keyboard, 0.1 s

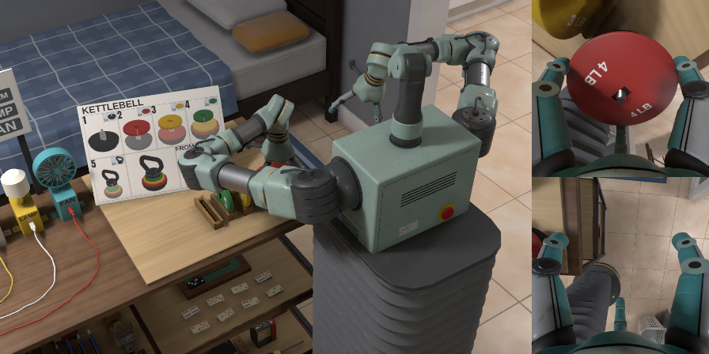R 231 1153 1639, -19 93 32, 98 16 11, 142, tips 0 -84 146, 72 42 146, -73 42 146. L -16 1282 1489, -3 100 -2, -29 1 96, 142, tips 0 82 146, 68 -40 146, -72 -40 146. Base. Camera 2202, -3 65 76, 100 4 0

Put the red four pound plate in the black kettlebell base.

R> x1 L> f3 x11
